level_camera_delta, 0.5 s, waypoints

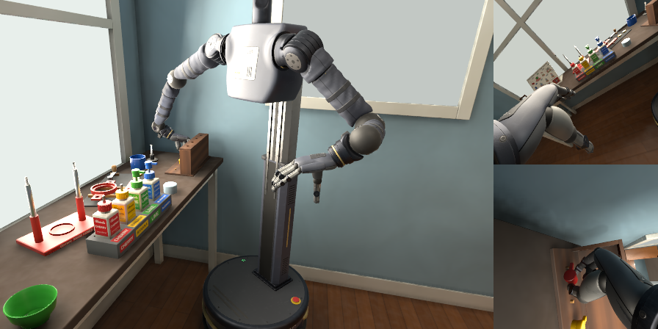R -315 552 1700, 39 84 -38, 83 -14 55, 8, tips 15 31 124, 15 63 125, 6 44 69, -10 40 61, -21 40 55. L 146 347 775, -26 96 3, 96 26 -12, 96, tips 15 12 123, 21 -106 124, 4 -106 125, -13 -107 122, -28 -104 102. Base. Camera 1362, 1 33 94, 100 -4 0

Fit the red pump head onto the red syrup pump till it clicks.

R496456504500500500492t502512497i502488496m500500496r500501496l500501497 L500500500 B500500500
